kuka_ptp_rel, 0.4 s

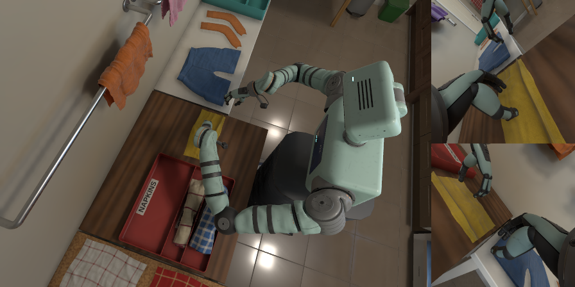R joints 31 46 -23 137 59 -104 75, 458 -168 92, 17 4 -98, 95 25 18, 25, tips 13 20 104, 18 58 106, 3 58 106. L joints 64 34 -47 94 92 -79 8, 519 5 66, 3 0 -100, -28 96 -1, 47, tips 13 -9 104, 18 -69 105, 4 -70 105. Torso joints 202. Base. Camera 424 425 1024, 4 -38 -92, -95 -31 8

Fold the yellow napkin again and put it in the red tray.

R: PTP_REL {A1 0.00, A2 -0.01, A3 -0.01, A4 0.05, A5 0.00, A6 -0.06, A7 0.06}
R: GRIP(25.8)
L: PTP_REL {A1 2.02, A2 -5.51, A3 -0.56, A4 -12.07, A5 9.61, A6 -2.96, A7 -17.99}
L: GRIP(47.8)
